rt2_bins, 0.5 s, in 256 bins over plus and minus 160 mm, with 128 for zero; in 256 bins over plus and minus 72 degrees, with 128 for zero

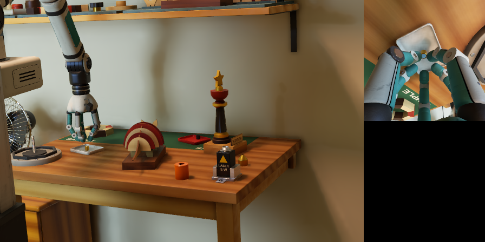R 654 34 52, 0 0 -100, 25 97 0, 25, tips 0 -21 146, 20 -6 147, 12 17 147, -12 17 146, -19 -6 146. Base. Camera -1181 -877 510, 94 29 -20, 28 -96 -6

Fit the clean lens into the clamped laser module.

0 127 126 108 128 128 128 212 128 128 128 128 128 128 128 128 128 128 128 128 128 128 128 128 128 128
